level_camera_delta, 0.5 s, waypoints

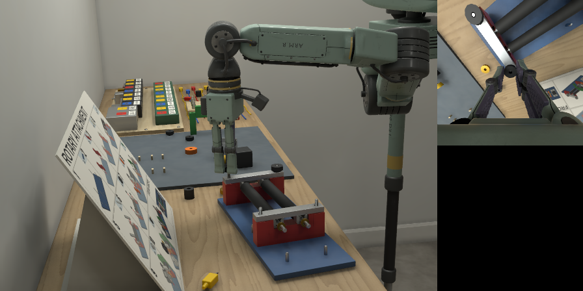R 1 383 1160, 0 100 0, -30 0 -95, 23. Base. Camera 483, -1 29 96, 100 5 0

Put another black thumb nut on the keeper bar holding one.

R500510499500500500494
